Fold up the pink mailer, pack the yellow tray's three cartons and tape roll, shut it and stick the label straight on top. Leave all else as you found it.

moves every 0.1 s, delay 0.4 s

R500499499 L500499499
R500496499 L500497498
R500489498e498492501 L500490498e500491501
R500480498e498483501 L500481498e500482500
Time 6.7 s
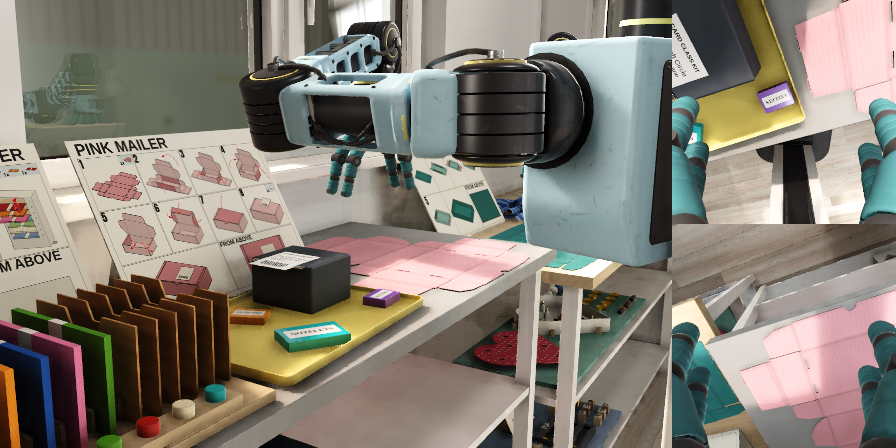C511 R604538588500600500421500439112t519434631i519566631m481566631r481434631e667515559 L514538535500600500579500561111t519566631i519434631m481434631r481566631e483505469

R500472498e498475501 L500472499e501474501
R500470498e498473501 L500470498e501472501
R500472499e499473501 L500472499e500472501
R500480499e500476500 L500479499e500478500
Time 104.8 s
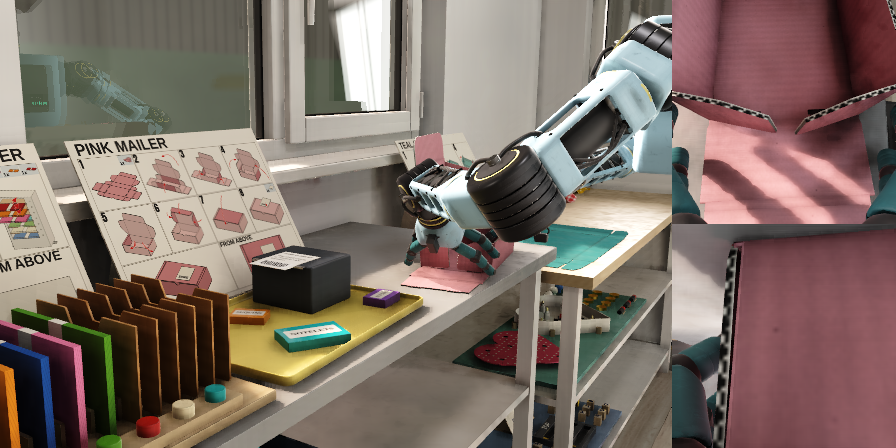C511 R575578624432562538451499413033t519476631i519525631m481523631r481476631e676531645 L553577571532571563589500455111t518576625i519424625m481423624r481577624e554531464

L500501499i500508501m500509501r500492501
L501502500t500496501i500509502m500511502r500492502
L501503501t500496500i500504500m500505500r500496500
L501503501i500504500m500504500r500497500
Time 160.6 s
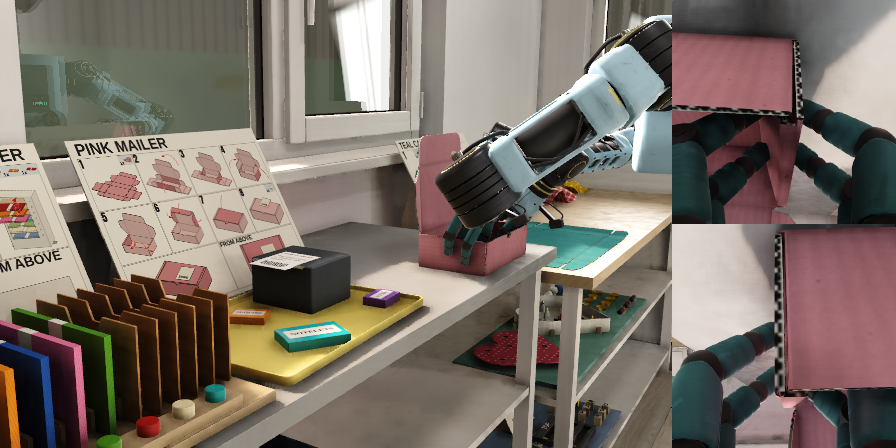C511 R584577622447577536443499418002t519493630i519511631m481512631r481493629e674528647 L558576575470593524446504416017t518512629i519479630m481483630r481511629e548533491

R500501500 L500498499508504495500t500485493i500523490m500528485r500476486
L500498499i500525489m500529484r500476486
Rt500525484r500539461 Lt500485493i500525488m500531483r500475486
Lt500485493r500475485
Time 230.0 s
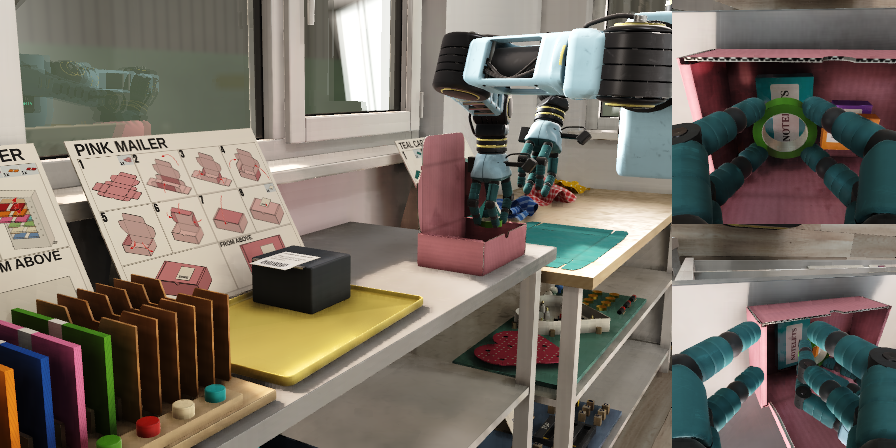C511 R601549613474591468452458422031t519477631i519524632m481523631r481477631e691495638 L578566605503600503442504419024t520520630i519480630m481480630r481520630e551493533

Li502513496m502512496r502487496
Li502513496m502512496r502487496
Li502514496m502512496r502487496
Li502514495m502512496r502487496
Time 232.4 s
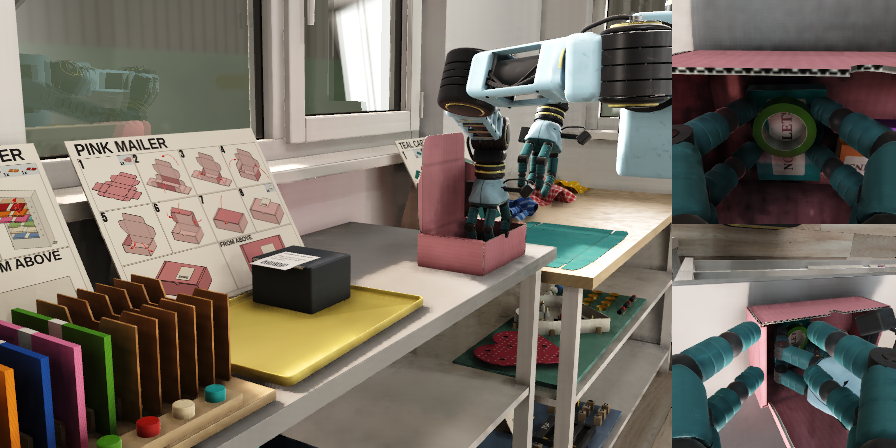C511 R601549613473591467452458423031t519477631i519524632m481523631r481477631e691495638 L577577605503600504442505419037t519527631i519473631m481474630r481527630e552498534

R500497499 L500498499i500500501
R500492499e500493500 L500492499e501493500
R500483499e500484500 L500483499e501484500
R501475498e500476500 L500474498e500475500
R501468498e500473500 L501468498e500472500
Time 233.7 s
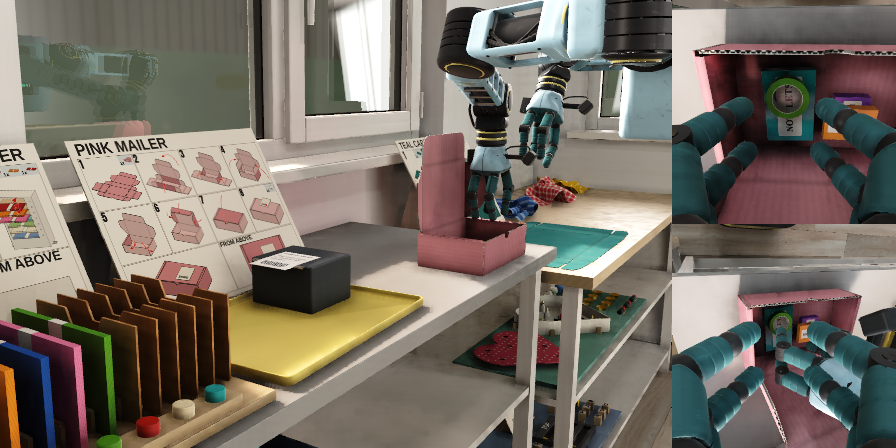C511 R601533613473591468452458423031t519477631i519524632m481523631r481477631e691481638 L578560605503600504442505419041t519529631i519471631m481472631r481528631e552483534

hold
hold
R500499499 L500499499
hold
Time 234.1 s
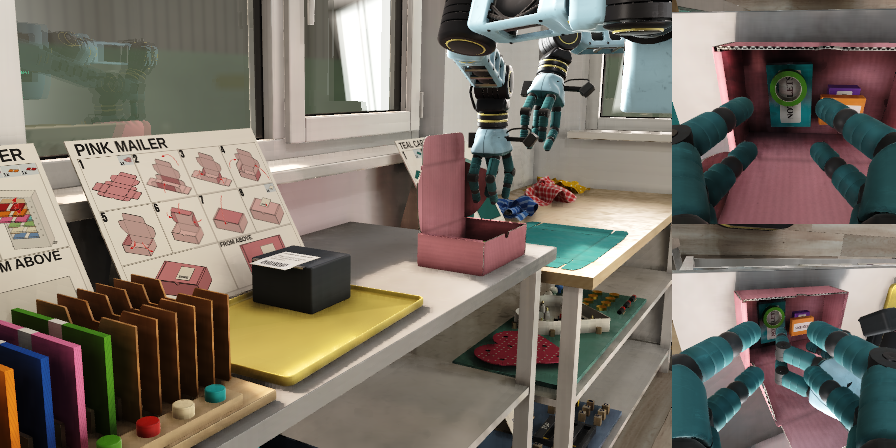C511 R601525613474591468452458422031t519477631i519524632m481523631r481477631e691472638 L578552605503600504442505419041t519529631i519471631m481472631r481528631e552474534

hold
R493491506501512495500t500502500i500495499m500496499r500503500 L503500499509501506500
R486484515501525490500t500510497i500483495m500484495r500515496 L505501500517503512500
R479478521501535486500t500504499i500492498m500493498r500506499 L507502500523504516500
R476477521501539485500t500499501i500503501m500503501r500498501 L507501500525505517500
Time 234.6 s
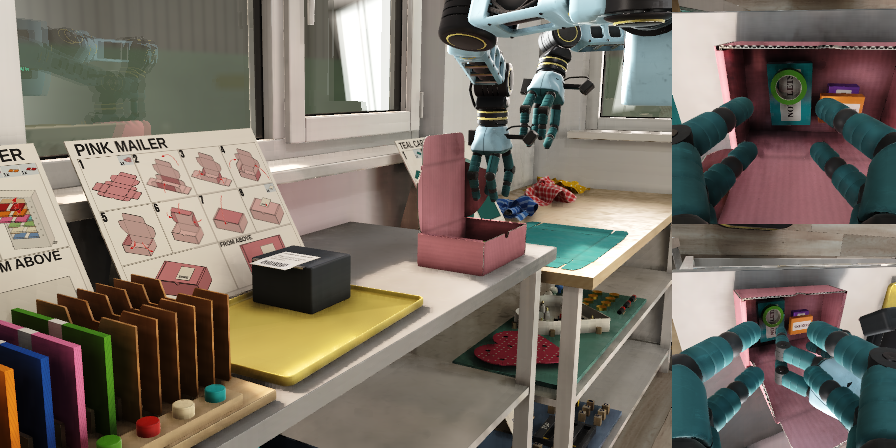C511 R601524613474591467452458423031t519477631i519524632m481523631r481477631e691470638 L578551605503600504442505419041t519529631i519471631m481472631r481528631e552472534

R472479516501539486500 L508501500525505517500e497494498
R469483510502539487500 L508502501525506517500e499503499
R465488501502538488500e442518507 L508502502525505517500e500518498
R461493492503537489500i500501500e437515503 L507502504526505518500e499529498
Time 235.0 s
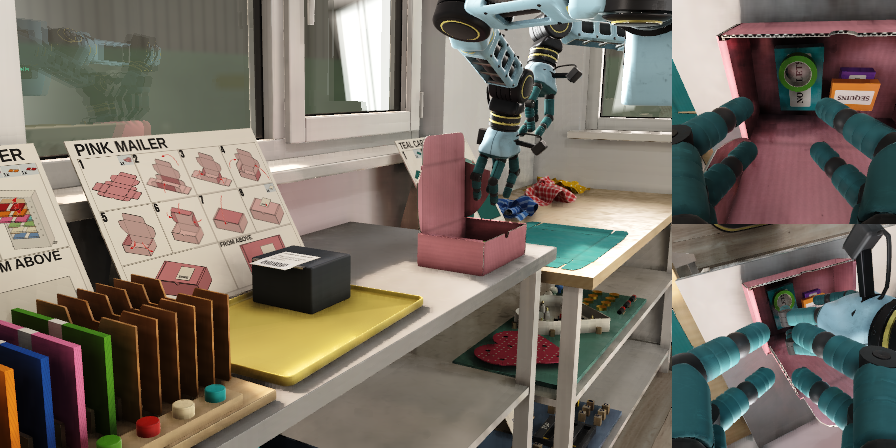C511 R596519618476594475429466439015t519483630i519513629m481514629r481485629e686474640 L579552606490597523439512422041t519529631i519471631m481472631r481528631e550468533

R456497484503537490500e433511498 L507501505526505518500e499538496
R453500479503538490500e430507493 L506500505525505517500e501541495
R450502476503539490500e431496490 L505499502518503512500e501531495
R450502475504539490500e432484486 L502499500
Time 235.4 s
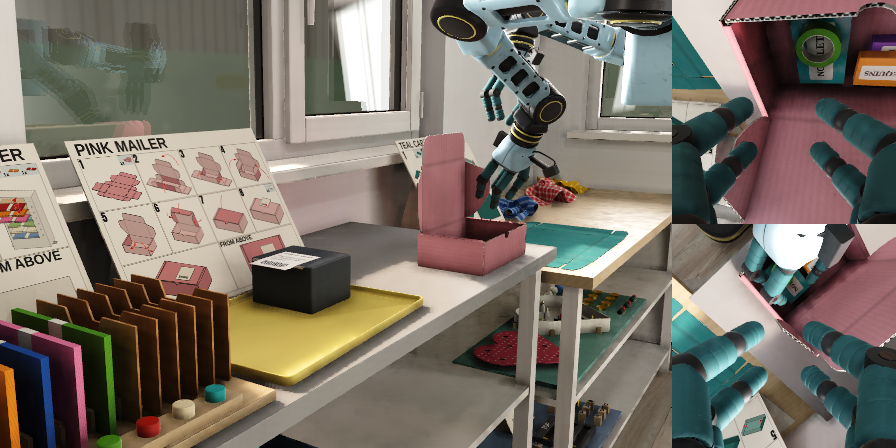C511 R585514622483597485405480478026t519479631i519521631m481521631r481479631e669482644 L581553608474582551430520431041t519529631i519471631m481472631r481528631e549468532

R450502475504538490500e435476482
R453502477504536492500e443477479
R467502483503526495500e459484482
R483501491
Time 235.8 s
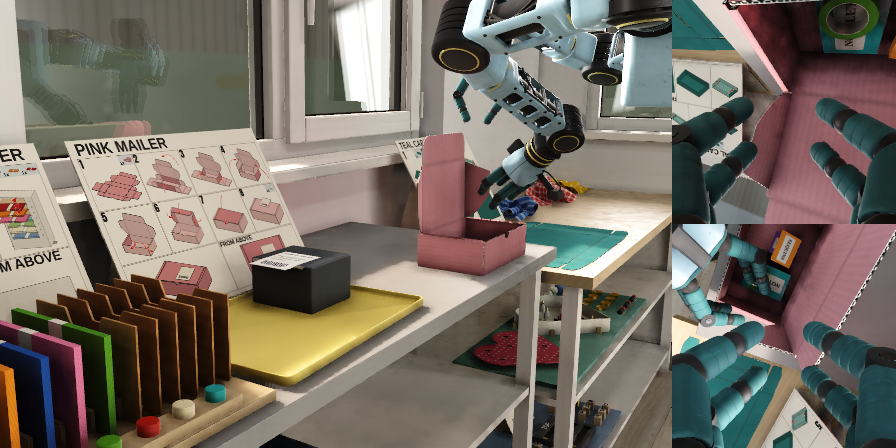C511 R569514616491599494403493522026t519479631i519521631m481521631r481479631e646485642 L582552610464561571423524441041t519529631i519471631m481472631r481528631e549480531

hold
hold
R501499499
R500501498500500500500t500505500i500495500m500495500r500505500 L501500500
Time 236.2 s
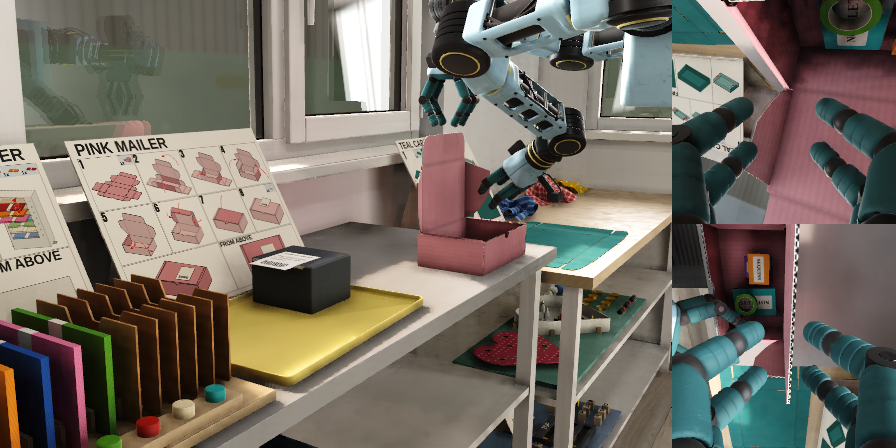C511 R555515610501600500417501556026t519479631i519521631m481521631r481479631e626478636 L582552610464560572423524441041t519529631i519471631m481472631r481528631e550481530

R500511498 L503499506e503509500
R500522498 L506499514e506514501
R501530499t500507498i500490497m500490497r500510497 L505499518e508514502
R500532499t500501500i500499500m500499500r500501500 L501500519e508508504
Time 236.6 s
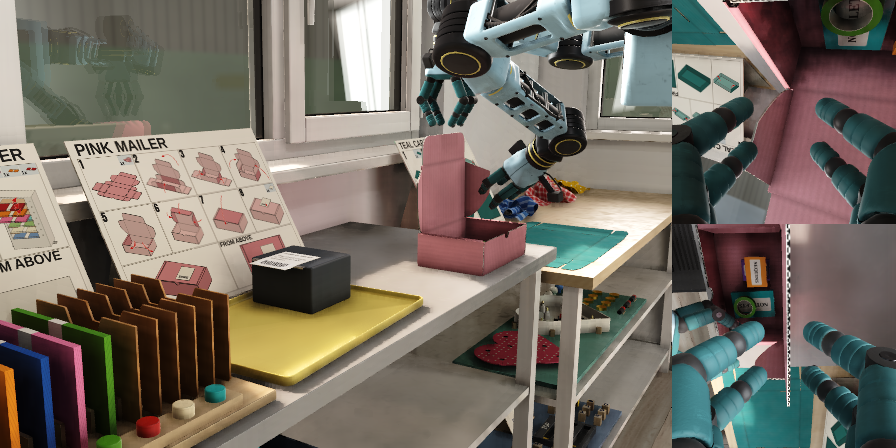C511 R554515610500600500418500558026t519479631i519521631m481521631r481479631e624477635 L582552610464560571423524441041t519529631i519471631m481472631r481528631e550481530

R501533499 L494499517
R500533499 L489499514
R500533498 L490499508501501500500
R500532498 L495499503
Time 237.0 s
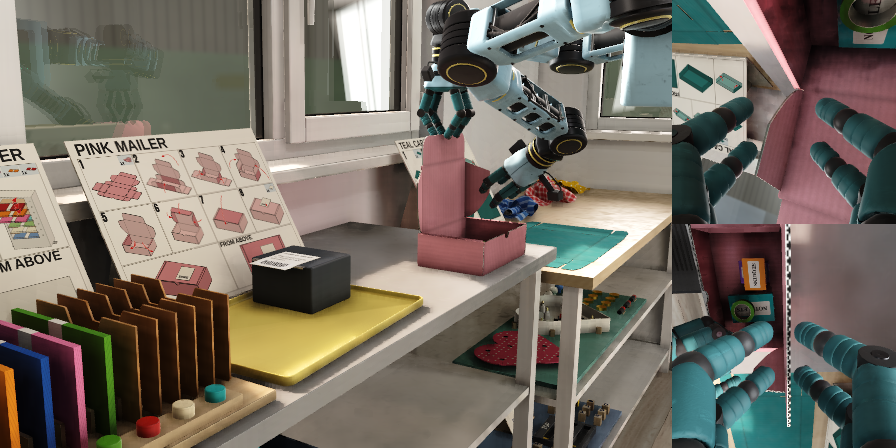C511 R554523610501600500418501558010t519486630i519513630m481513630r481487630e625479635 L584552615463560571423524440041t519529631i519471631m481472631r481528631e552485531

R501522498
hold
hold
hold
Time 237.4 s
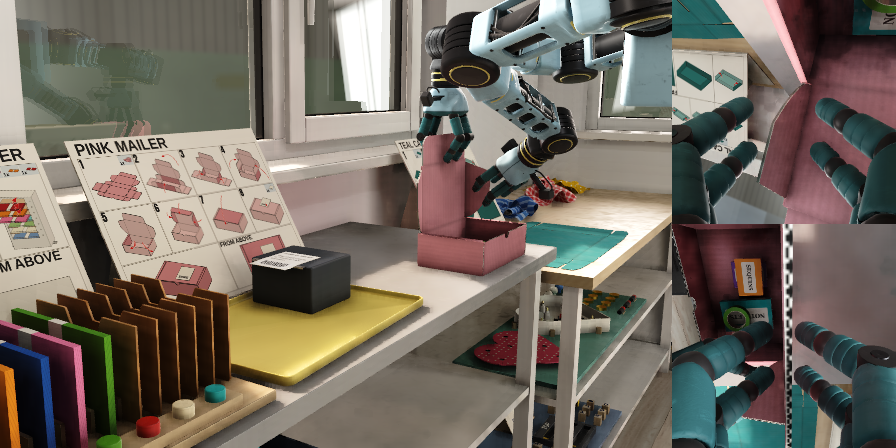C511 R554534610501600500418501558014t519485631i519515631m481515631r481485631e626484635 L581552620464560572423524441041t519529631i519471631m481472631r481528631e553485532

hold
hold
hold
R499499497 L500499499
hold
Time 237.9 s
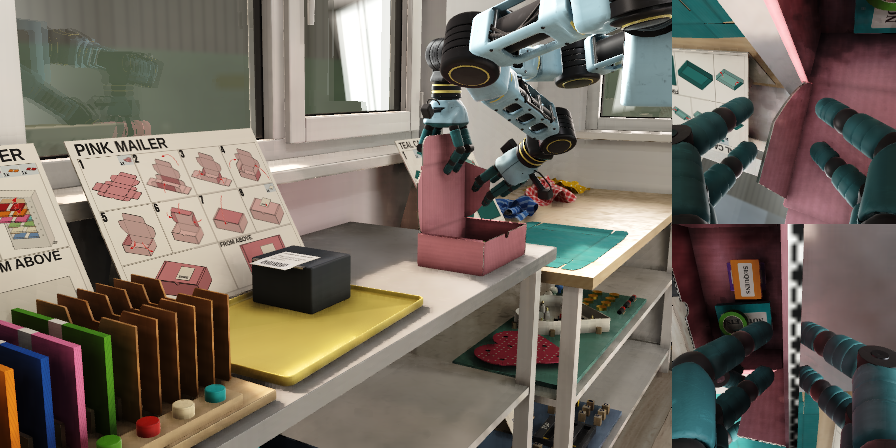C511 R554539610500600500418500558014t519485631i519515631m481515631r481485631e626487634 L581552620464559572423524441041t519529631i519471631m481472631r481528631e553485532

hold
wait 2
Rt500505500i500495500m500496500r500504500
hold
Rt500506500i500495500m500496500r500504500
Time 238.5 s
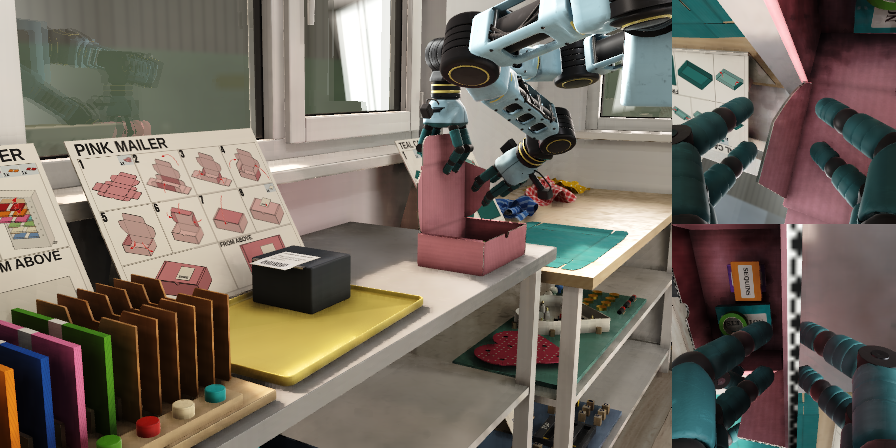C511 R554539609500600500418500558014t519485631i519515631m481515631r481485631e626487634 L581552620464559572423524441041t519529631i519471631m481472631r481528631e552485532

Rt500506500i500495500m500496500r500504500
Rt500506500i500495500m500496500r500504500
Ri500495500m500496500r500504500
Rt500500499i500500499m500495500r500504500
Ri500500499m500501500r500504500
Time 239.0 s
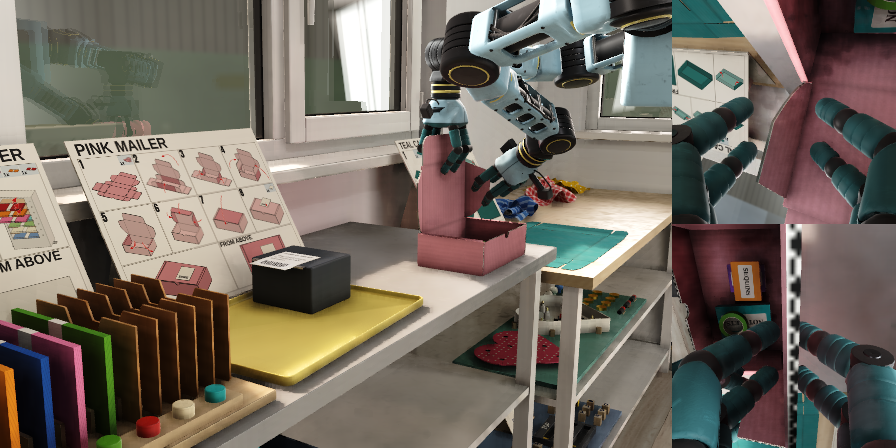C511 R554539609500600500418500558004t519491631i519511631m481512631r481488631e626487634 L581552620464559572423524441041t519529631i519471631m481472631r481528631e552485532

Rt500507497i500492496m500494497r500505497 L497499499
Rt500515494i500481491m500483491r500515492 L493499499
Rt500520490i500472484m500474484r500523485 L489499497
Rt500519489i500471482m500472483r500524484 L487500492
Ri500471483m500474484r500524485 L487500487
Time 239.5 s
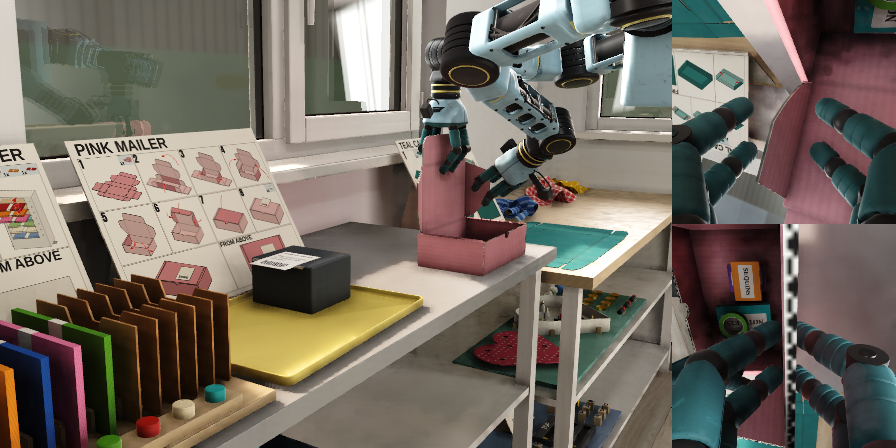C511 R554539609500600500418500558001t519492631i519510631m481509632r481492631e626487634 L581552620464559572423524441041t519529631i519471631m481472631r481528631e552485532

Rm500474484 L487500484
Ri500472483 L488499485
L487499487e489494491
L486499489
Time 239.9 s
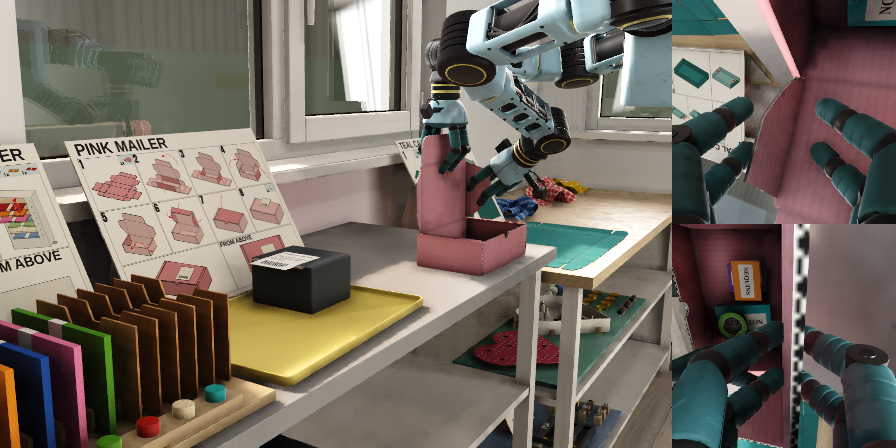C511 R554539609500600500418500558000t519495631i519508631m481508630r481494630e626487634 L578552619464559572423524441041t519529631i519471631m481472631r481528631e551485530

L485499490
L488500492
L492499495m500502499
L503499499m500503499
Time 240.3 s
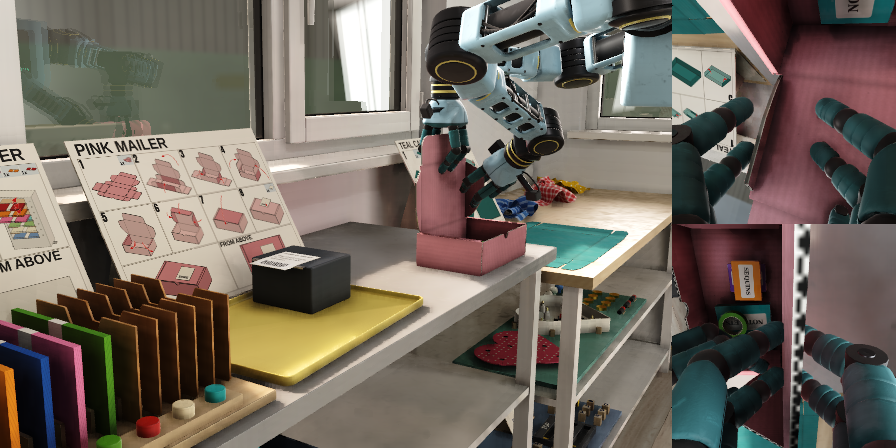C511 R554539609500600500418500558000t519495631i519508631m481508630r481495630e626487634 L573552615464559572423524441041t519529631i519471631m481471631r481528631e546484526

L517499503m500504499
L528499502m500504499
L532499496
L527500486500498496500e505506503
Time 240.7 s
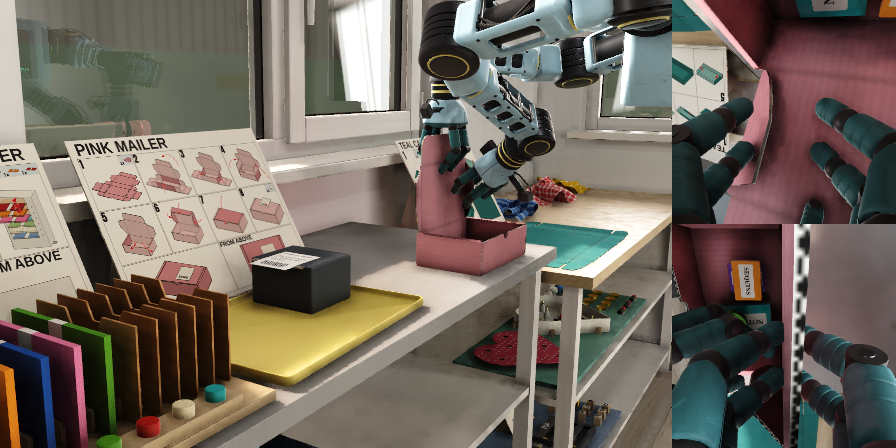C511 R554539609500600500418500558000t519495631i519508631m481508630r481495630e626487634 L569552612464559572423524441041t519529631i519471631m481469632r481528631e543482524

L517499476501495489500m500501500e493504491
L501499467502491479500m500499501e478503474
L487498462503488470500e466503456
L478498461503485463500
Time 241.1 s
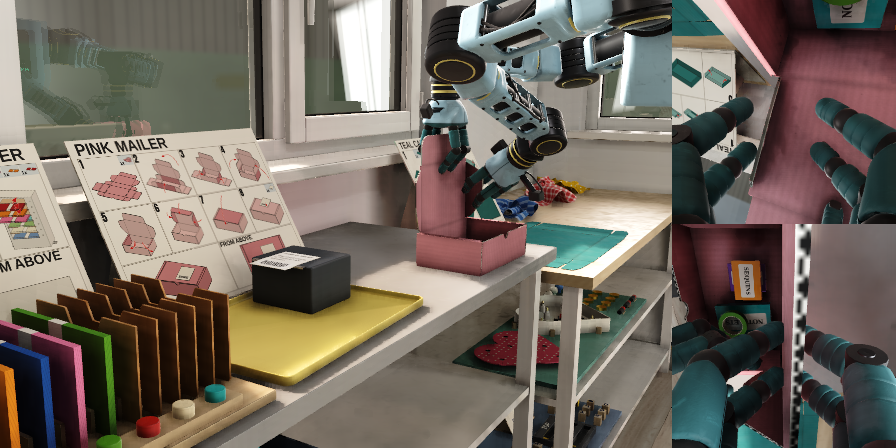C511 R554539609500600500418500558000t519495631i519508631m481508630r481494630e626487634 L576552613464559572423524441041t519529631i519471631m481472631r481528631e546484527

L474497461503484460500
L474497461504483459500t500500501
L475496460504483459500
L475497460503482459500e483498427
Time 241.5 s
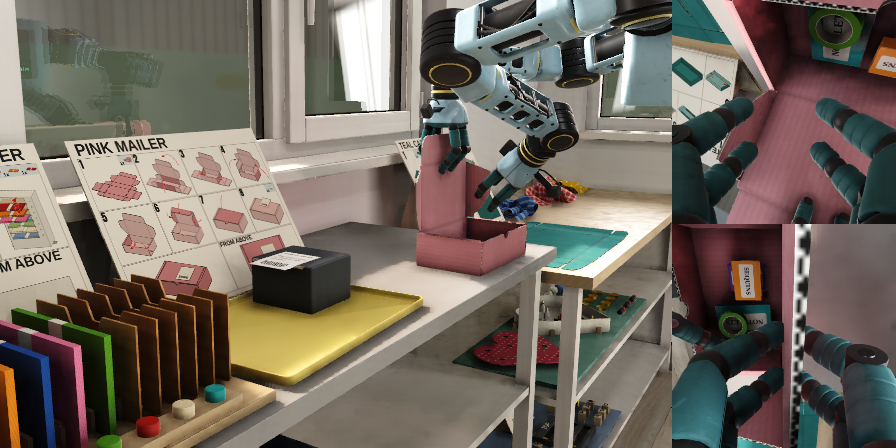C511 R554539609500600500418500558000t519495631i519508631m481508630r481494630e626487634 L579552603470565570435540436041t519529631i519471631m481472631r481528631e541486520

L474497461501481460500
L472499463498480461500
L470499464495479462500
L468499465493478462500
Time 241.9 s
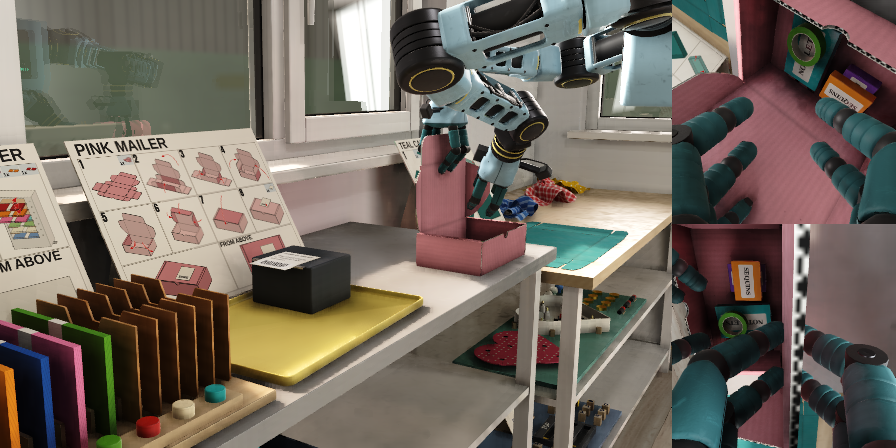C511 R554539609500600500418500558000t519495631i519508631m481508630r481495630e626487634 L570551590490572569474564428041t519529631i519471631m481471631r481528631e530488496

L467498465492477462500
L466496467492477463500
L465495469493477464500
Rt499518490m500473483 L465495477494479468500
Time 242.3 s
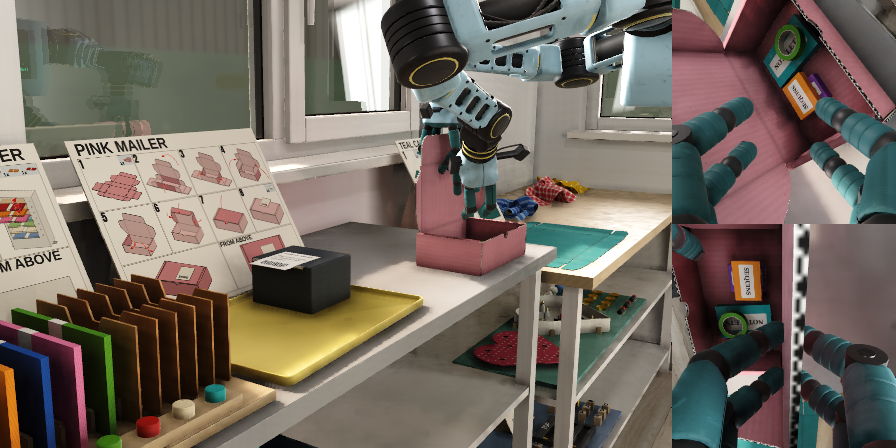C511 R554539609500600500418500558000t519495631i519508631m481508630r481495630e626487634 L561551577508574567522564427041t519529631i519471631m481471631r481528631e527485475

L466495488495484475500
L467496502497490483500
L468497514
L475498518
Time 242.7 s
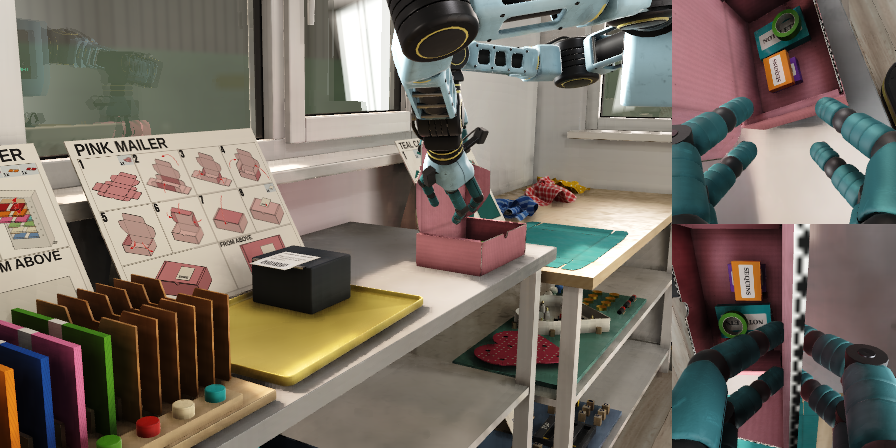C511 R554539609500600500418500558000t519495631i519508631m481508630r481495630e626487634 L550551565523573564564538433041t519529631i519471631m481472631r481528631e528477462

L485499513500499500500
hold
hold
hold
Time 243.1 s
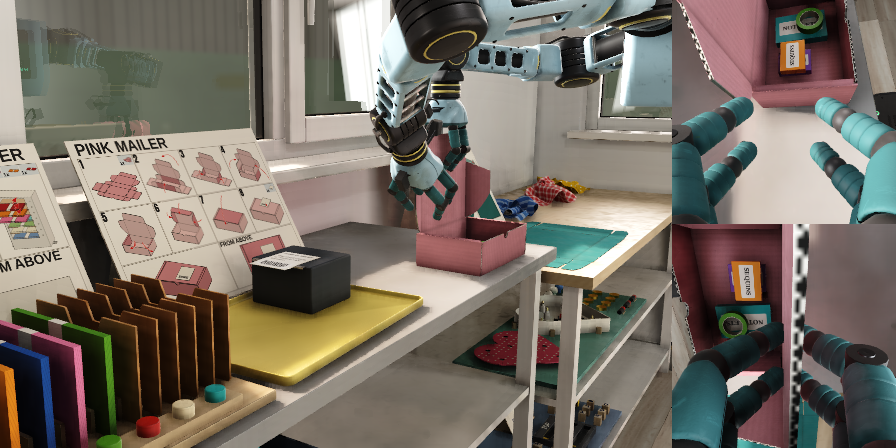C511 R554539609500600500418500558000t519495631i519508631m481508630r481494630e626487634 L539549564531570565580518443041t519529631i519471631m481472631r481528631e529479459

hold
L501499500
hold
R502499501 L502499501
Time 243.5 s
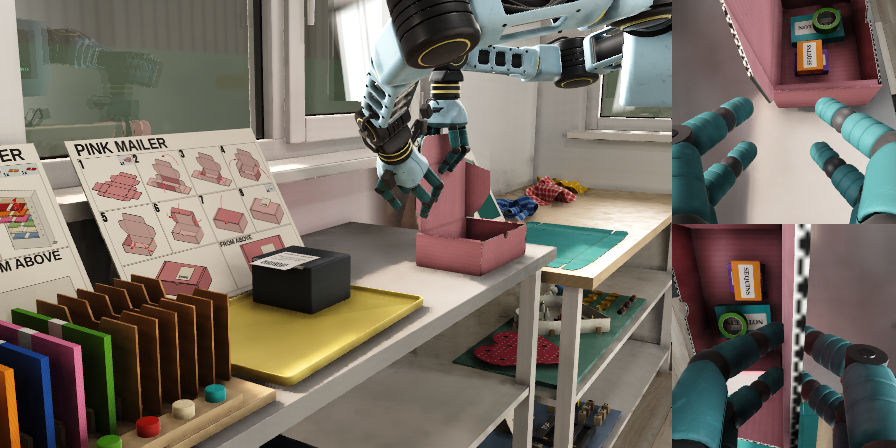C511 R554539609500600500418500558000t519495631i519508631m481508630r481494630e626487634 L535549567531570565580517443041t519529631i519471631m481472631r481528631e528480462

hold
hold
hold
Rt500517491i500471482
hold
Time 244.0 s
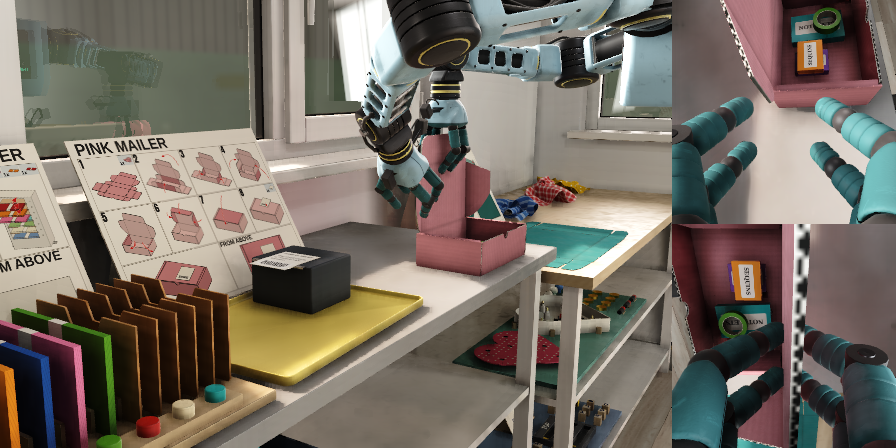C511 R554539609500600500418500558000t519495631i519508631m481507630r481494630e626487634 L535549568531570565580517443041t519529631i519471631m481472631r481528631e528480462

L502499501
L506499509e497498511
L511499517e496499517
L517500516e496497517
L522500509e497495511
L526500504501500502500
L526501502503500504500
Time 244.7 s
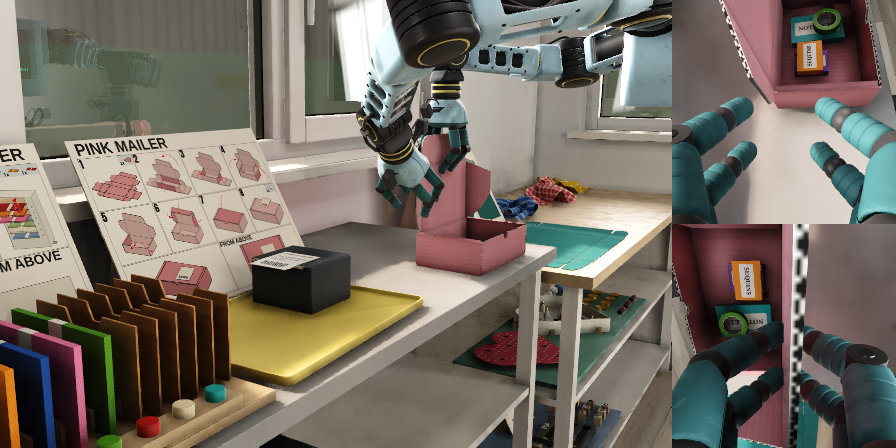C511 R554539609500600500418500558000t519495631i519508631m481507630r481494630e626487634 L535549568531570565580517443041t519529631i519471631m481472631r481528631e528480463

L525501506505500507500
L523502510506501509500e497493514
L520502515507501511500e499504515
L518502518508501512500i500501500
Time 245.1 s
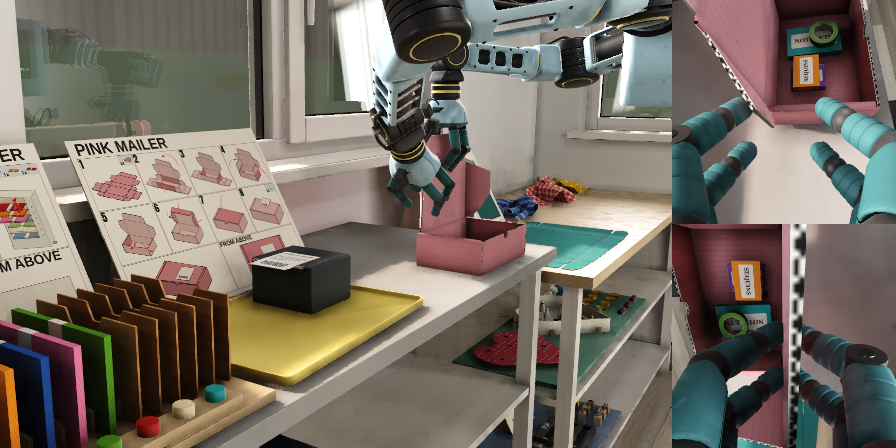C511 R554539609500600500418500558000t519495631i519508631m481507630r481494630e627487634 L542549573530570565581518443042t519529631i519471632m481472631r481528631e527478468

L512502519509501512500i500502499
L508502519510500512500
L503502519509500512500
L500502518509499512500
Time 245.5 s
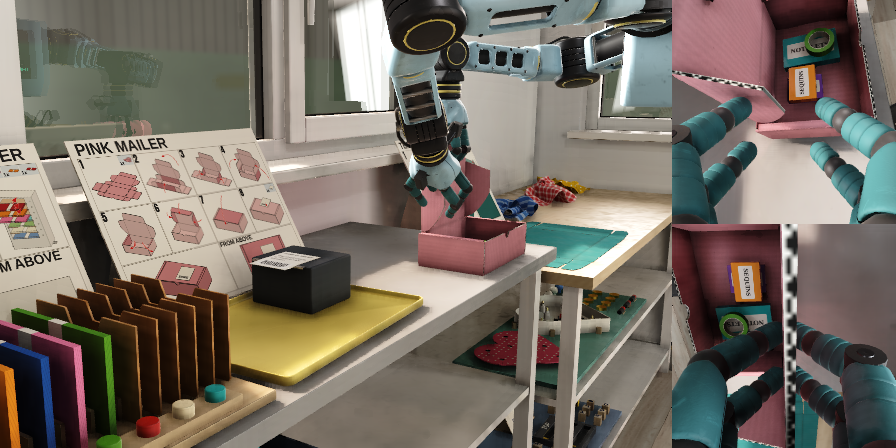C511 R554539610500600500418500558000t519494631i519507631m481508630r481495630e627487634 L549550576524568569578529445042t519529631i519470631m481472631r481528631e526475471

L499502513
L500501505
L501499492499500498500i500498501
L503498482496500494500i500497502
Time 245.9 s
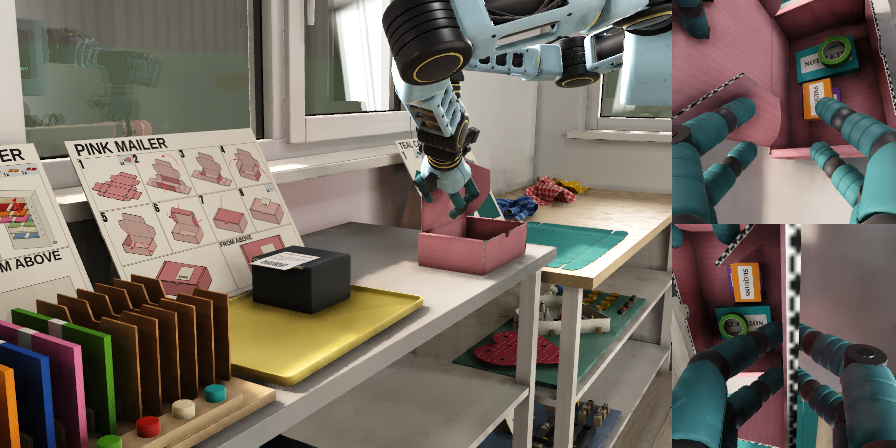C511 R554539609500600500418500558000t519494631i519507631m481507630r481494630e626487634 L552551582515563576572545448039t519529631i519473630m481472631r481528631e528486472

L504497475493500491500
L507497473492500489500i500496501
L512497472490500487500e493469495
L517498474490500486500e494471499
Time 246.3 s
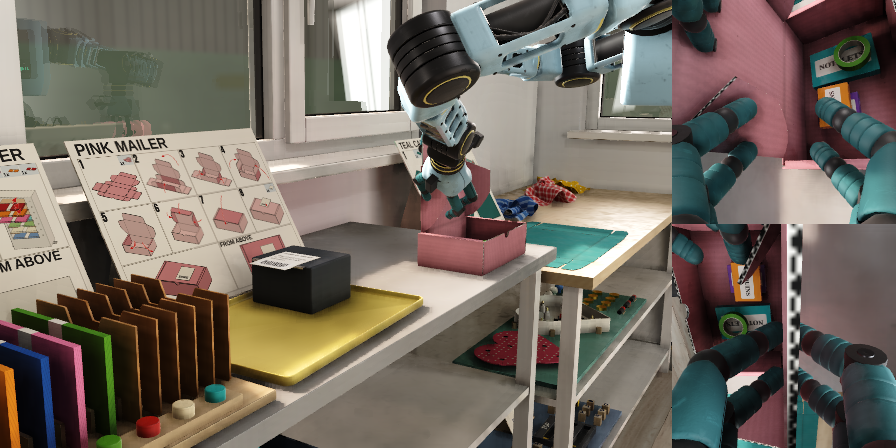C511 R554539610500600500418500558000t519495631i519507631m481507630r481494630e626487634 L551551585511560579570552451039t519529631i519474630m481472631r481528631e530491472

L514499482492500489500
L509499491
Li500501500
hold
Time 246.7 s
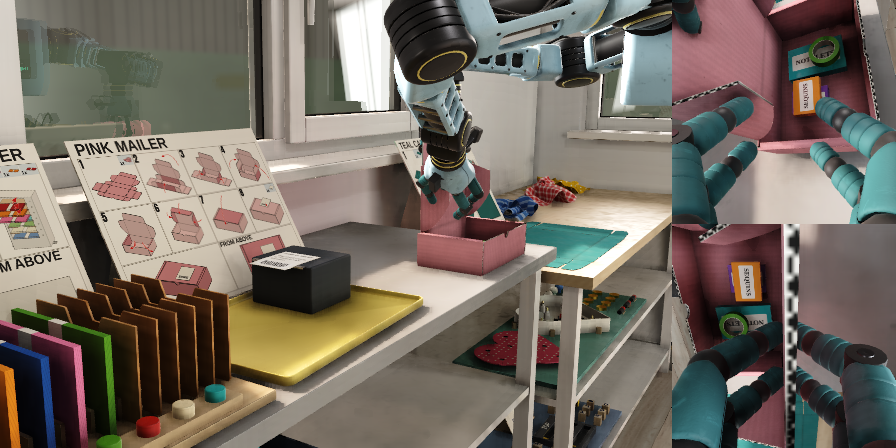C511 R554539609500600500418500558000t519495631i519507631m481507630r481494630e626487634 L553551576518565574575539447042t519529631i519471632m481472631r481528631e528483468

L502500499
hold
hold
L498498494501501495500m500499500r500501500e499491498
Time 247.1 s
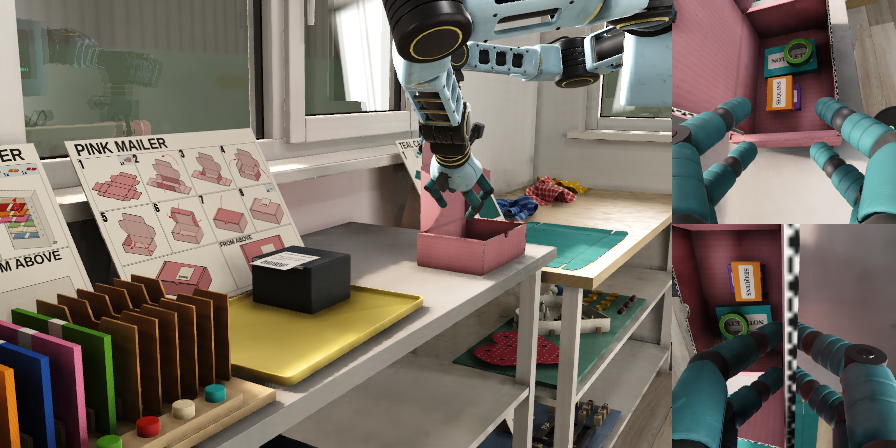C511 R554539609500600500418500558000t519495631i519507631m481507630r481494630e626487634 L557550572525568569578528445042t519529631i519470632m481472631r481528631e527478468

L491496489503501490500e501492489
L486493487506501487500e507509475
L480493491507501485500e512528471
L474496501508502482500
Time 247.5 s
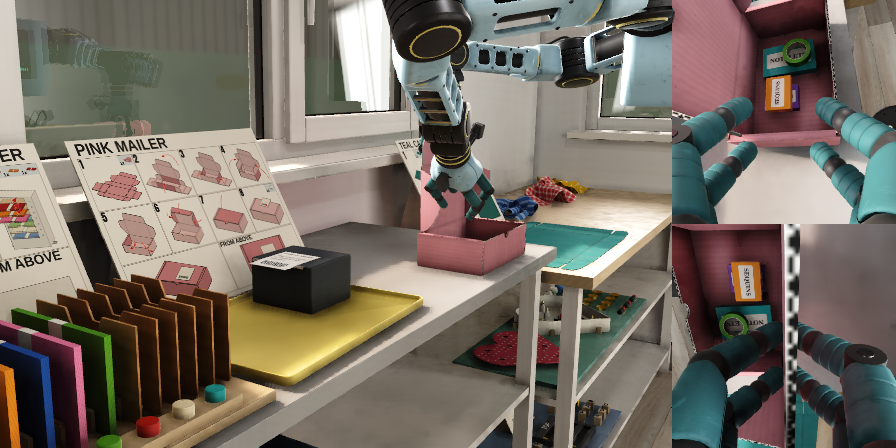C511 R554539609500600500418500558000t519495631i519507631m481507630r481494630e626487634 L557550572525568569578528444042t519529631i519471632m481472631r481528631e527477468

L467498512508502479500
L462501523509502478500
L466501528508501480500e509542530
L478501530506500485500e509536532
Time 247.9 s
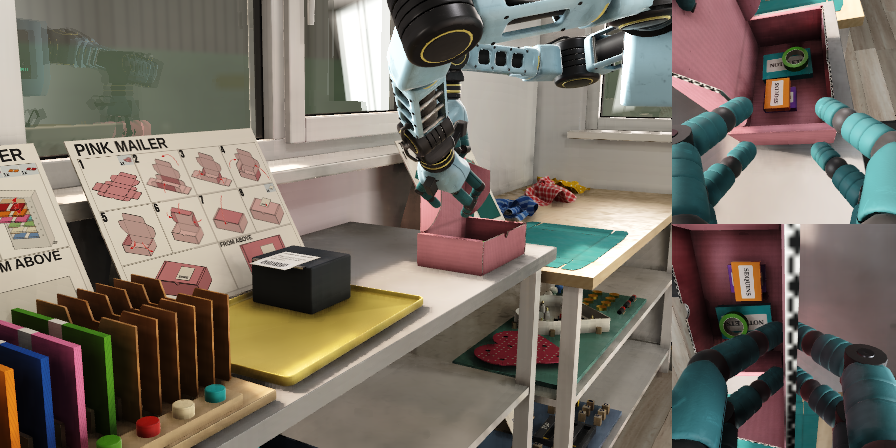C511 R554539609500600500418500558000t519495631i519507631m481507630r481494630e626487634 L552549568536560572581518444042t519529631i519471632m481471631r481529631e528479462

L492501528504500491500
L503501526
L508500524
L511499523t500497499
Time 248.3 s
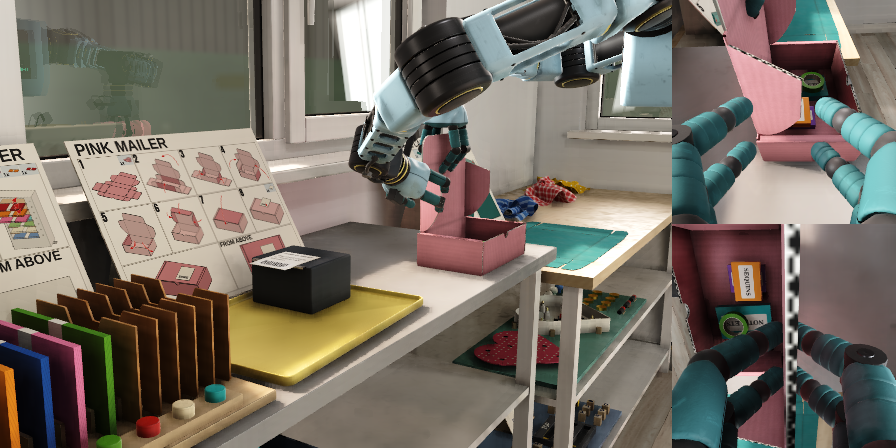C511 R554539609500600500418500558000t519495631i519507631m481507630r481494630e626487634 L540549576551542575582503443042t519529631i519471632m481471631r481529631e532494465

L510499521
L509499520t500494499
L506499516
L504499510t499494499
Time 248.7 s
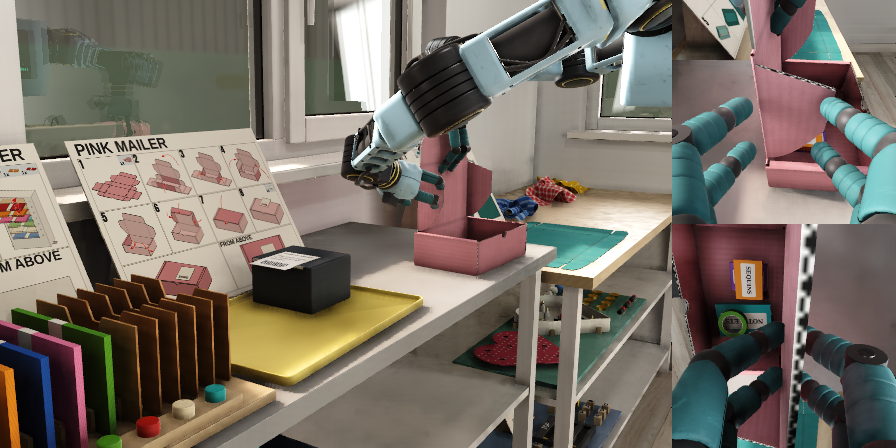C511 R554539610500600500419500558000t519495631i519508631m481507630r481494630e626487634 L540549584553537576582500443046t519533632i519471632m481471631r481529631e534501474

Lt499495499
hold
hold
hold
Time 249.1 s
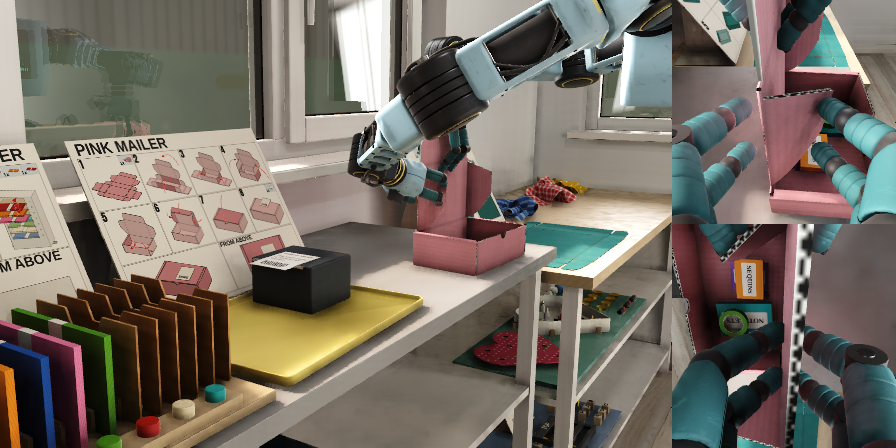C511 R554539610500600500419500558000t519495631i519508631m481507630r481494630e626487634 L543549591553538576582500443043t519530631i519471632m481471631r481529631e534502480

L502500502t501499501i500506500m500506500r500494500
L503500504t501501501
L504500506i500506500m500506500r500494500
L504499506t500501500i500506500m500506500r500494500
L504499505i500506500m500506500r500494500
